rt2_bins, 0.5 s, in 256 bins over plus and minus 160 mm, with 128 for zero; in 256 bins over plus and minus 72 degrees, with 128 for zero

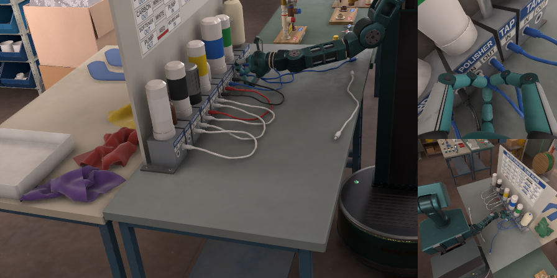R 162 -607 39, -37 -74 -57, -32 67 -67, 10, tips 0 -10 135, 12 7 138, -13 8 138. Base. Camera 1940 -52 850, -80 -33 -50, -31 94 -12

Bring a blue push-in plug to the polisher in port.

0 129 124 128 128 128 128 255 128 128 128 128 129 129 127 128 128 128 128 128
